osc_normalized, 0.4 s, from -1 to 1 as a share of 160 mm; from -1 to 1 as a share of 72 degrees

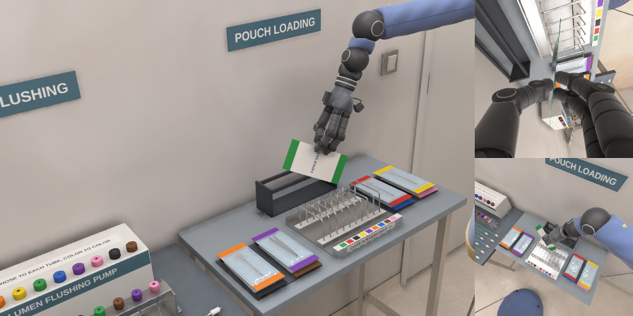R 652 -210 252, 14 46 -88, -82 55 16, 0, tips 0 -11 176, 15 10 178, -15 9 178. Base. Camera 21 936 859, 57 -69 -44, -79 -61 -6

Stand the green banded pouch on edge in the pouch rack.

[-0.072, 0.314, -0.044, -0.110, 0.182, -0.363, 1.00, 0.000, 0.000, 0.000, 0.000, 0.000, 0.000, 0.000, 0.000, 0.000, 0.000, 0.000, 0.000]
